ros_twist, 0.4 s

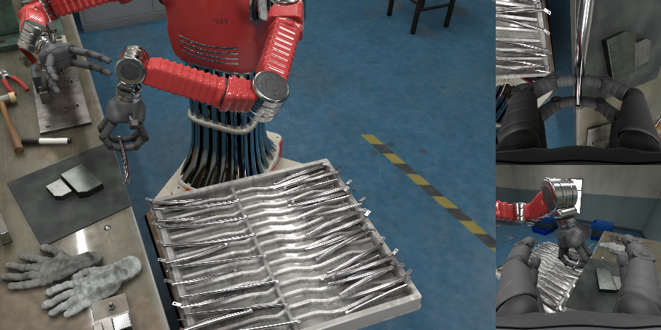R 560 -128 946, 36 93 -7, 93 -35 9, 126, tips 18 -74 147, 18 74 147, -18 74 147, -18 -74 147. L 612 -4 791, 20 -18 -96, 67 -69 27, 7, tips 18 12 130, 18 -11 130, -18 -11 131, -18 11 131. Camera 1431 714 1663, -68 -30 -67, -40 91 0

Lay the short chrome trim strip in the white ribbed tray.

right_twist: {linear: {x: 0.000, y: 0.000, z: 0.000}, angular: {x: 0.00, y: 0.00, z: 0.00}}
right_gripper: {position: 0.126}
right_thumb: {thumb_x: 0.000, thumb_y: 0.000, thumb_z: 0.000}
right_index: {index_x: 0.000, index_y: 0.000, index_z: 0.000}
right_middle: {middle_x: 0.000, middle_y: 0.000, middle_z: 0.000}
right_ring: {ring_x: 0.000, ring_y: 0.000, ring_z: 0.000}
left_twist: {linear: {x: -0.033, y: 0.111, z: -0.014}, angular: {x: -0.38, y: -0.55, z: 0.01}}
left_gripper: {position: 0.000}
left_thumb: {thumb_x: 0.000, thumb_y: 0.000, thumb_z: 0.000}
left_index: {index_x: 0.000, index_y: 0.000, index_z: 0.000}
left_middle: {middle_x: 0.000, middle_y: 0.000, middle_z: 0.000}
left_ring: {ring_x: 0.000, ring_y: 0.000, ring_z: 0.000}
